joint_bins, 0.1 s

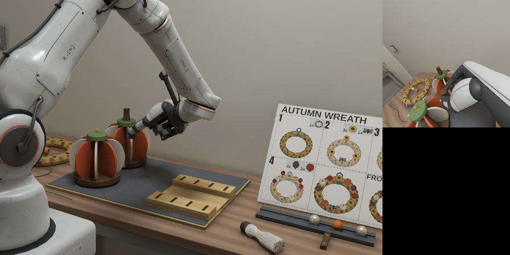R joints 14 35 103 -79 -72 136, 655 122 969, -21 80 -56, 97 24 -2, 3, tips 21 50 176, 22 86 178, 10 62 91, -14 59 81, -31 59 73. Torso joints 527. Base. Camera -471 -625 1365, 86 43 -27, 46 -89 5

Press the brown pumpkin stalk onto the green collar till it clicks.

124 119 136 127 129 128 0 128 128 128 128 128 128 128 128 128 128 128 128 128 128 128 128 128 128 128
